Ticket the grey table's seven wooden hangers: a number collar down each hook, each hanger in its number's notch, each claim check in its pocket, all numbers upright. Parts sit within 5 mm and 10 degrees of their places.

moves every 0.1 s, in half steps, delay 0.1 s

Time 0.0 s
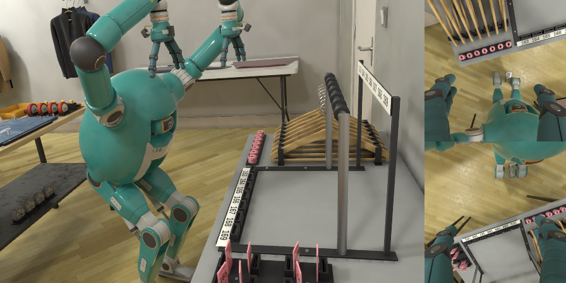C519 R459541558500600499551501586126t500425646i512574647m488574647e414520511 L517548613499600499448499415126t500575645i512426647m488426647e522520681

hold
B500502506
B500508520
B500515537
B500521551
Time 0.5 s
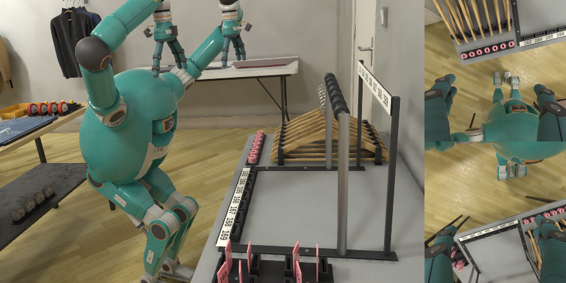C519 R465541563500600500546500589126t500425646i512574647m488574647e422520514 L519548622500600500453499412126t500575645i512426647m488426647e521520691

B499525559
B499525559
B500521553
B500516540
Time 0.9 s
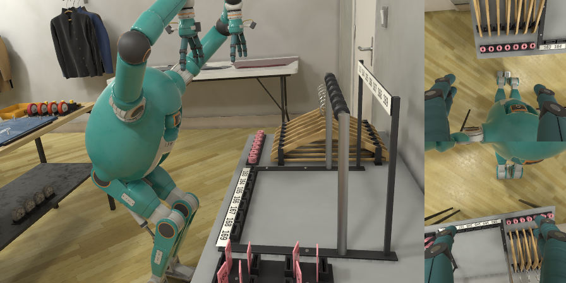C519 R482541585500600499530501595126t500425646i512574647m488574647e448520528 L525548652499600499469499405126t500575645i512426647m488426647e514520719

B500509522
hold
hold
hold
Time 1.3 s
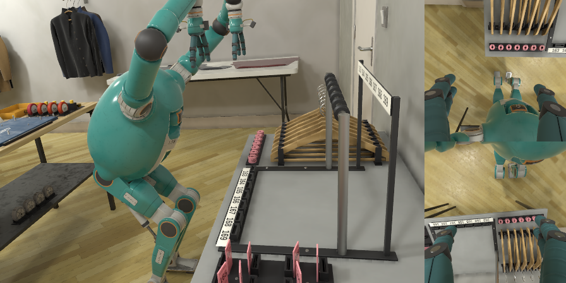C519 R485541589500600499527501596126t500425646i512574647m488574647e454520532 L526548657500600499473499404126t500575645i512426647m488426647e512520725

hold
hold
hold
hold
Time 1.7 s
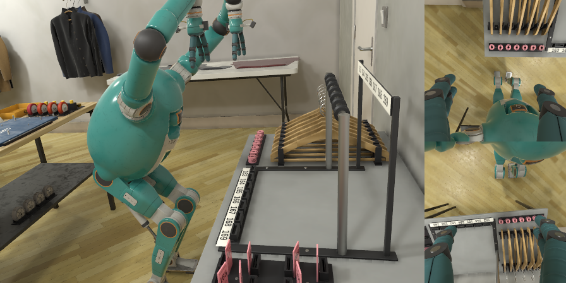C519 R485541589500600499527501596126t500425646i512574647m488574647e453520531 L526548657500600499473499404126t500575645i512426647m488426647e512520724

R514508497499500496500t500504500i500496500m500496500e509510497 L502512493499492503500t500496500i500504500m500504500
R528518496498500490500t500512500i500488500m500488500e519518493 L504524488496484506500t500488500i500512500m500512500e513514500
R540526494498498488500 L506536483494476507500t500488500i500512500m500512500e521524499
R548530491497498486500t500510499i500490499m500490499 L509542478493470509500t500490500i500511500m500511500
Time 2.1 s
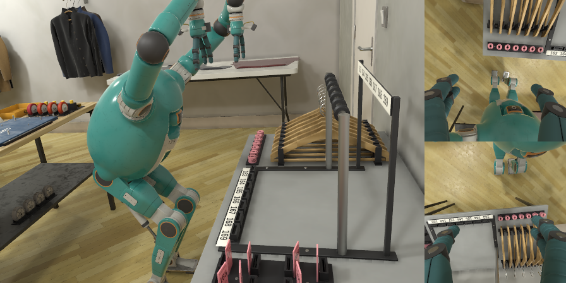C519 R490545588506600498526500597111t500435646i512563647m488563647e456523530 L526553655497600496484496401112t500565646i512436647m488436647e514523724

R552534491498498484500t500507499i500490499m500490499 L507546474493466509500t500493500i500511500m500511500
R556536490497498480500t500506500i500489500m500489500 L507550472493466509500t500494500i500511500m500511500
R560538490497498480500t500506500i500488500m500488500 L507550474491466510500t500495500i500511500m500511500
R562540490497498480500t500506500i500487500m500487500 L507550474491464510500t500494500i500511500m500511500
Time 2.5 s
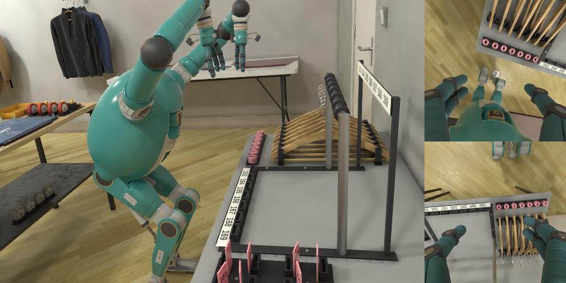C519 R505554586521598497524498597089t500444646i512549647m488549647e458527528 L528565648490599488514489402089t500556646i512450647m488450647e517527725

R562540490497498480500t500507500i500488500m500488500e505518490 L509550473493464509500t500493500i500511500m500511500
R562540490497498480500t500508500i500488500m500488500e503516490 L507550474493466509500t500492500i500511500m500511500e518528502
R562540490496498478500t500509500i500488500m500488500 L507550474491466510500t500491500i500512500m500512500
R564540489496498478500t500509500i500489500m500489500 L507550474491466510500t500491500i500512500m500512500
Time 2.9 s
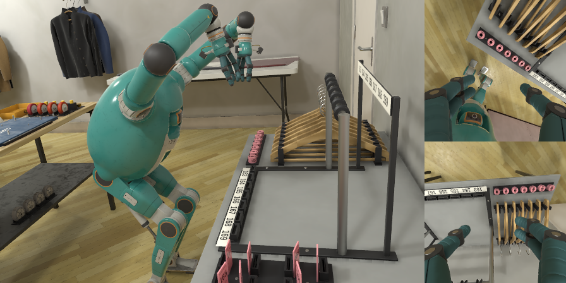C519 R517561584534594495523497597068t500452646i512537647m488537647e460531526 L529574643488597480537486408070t500548646i512462647m488462647e521533726

R564540489499498479500t500509500i500495500m500495500 L507550474492464512500t500491500i500505500m500505500
R562540488497498480500t500509500i500496500m500496500 L507550474492464512500t500492500i500505500m500505500
R562540488497498480500t500512500 L507550474491466510500t500489500
R562540490497498480500t500506499i500494499m500494499 L507550474493466509500t500497499i500504499m500504499
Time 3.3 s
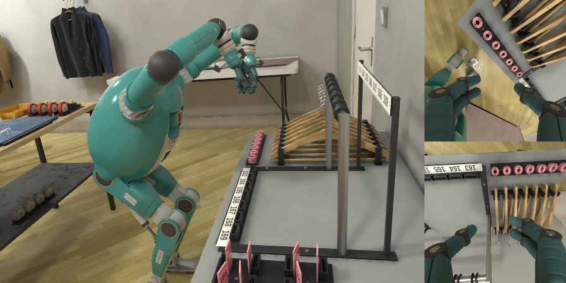C519 R532570582548588494521496598051t500463646i512531647m488531647e463537525 L531585637486595471561485422052t500538646i512469647m488469647e523537726

R562542490496498478500t500502500i500499500m500499500e509520495 L507550474493464509500t500488498i500511498m500511498
R562542490496498478500t500504500i500497500m500497500 L507550472491464510500t500498500i500501500m500501500
R562540490497498480500t500513498i500493499m500493499 L507550474491466510500t500490498i500505499m500505499
R562542490497498480500t500502500i500499500m500499500 L507548474493466509500t500500501i500495501m500495501
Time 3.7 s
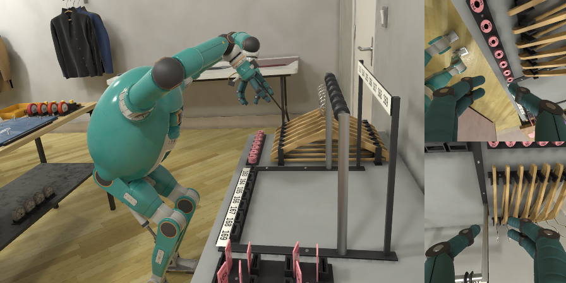C519 R548580579562578492518495598035t500473645i512525646m488525646e466542524 L533598630489591461583487445037t500529645i512475646m488475646e525541726

R560544489497498480500t500499500i500503500m500503500 L507550474493464509500e506508493
R558546489497498480500t500495501 L505550473491464510500t500503501
R556548490498498482500 L506550475491466510500
R553552489498498484500 L505550479493466509500
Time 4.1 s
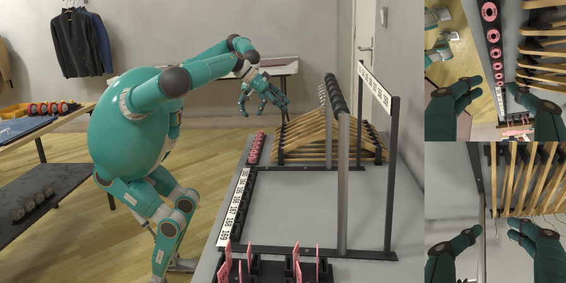C519 R559589577571569492516494598042t500469645i512529646m488529646e470549524 L534608624493588454594491467043t500531646i512471647m488471647e527544724

R549552488499498485500e515530501 L505552485493464509500
R543548489497500486500 L501552491491464510500
R535544491498500488500 L500550496493468509500
R530540493499498492500 L500544500495472508500
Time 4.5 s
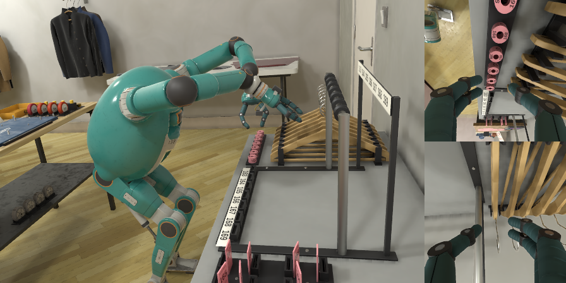C519 R569600575578562492515494599043t500469645i512529646m488529646e474556524 L535619622499585448600496492043t500531646i512471647m488471647e528546723

R524530491499498492500 L500534500496478506500
R518522496 L498524501495484504500e500500496
R508514499 L500512500
R502504499499500498500
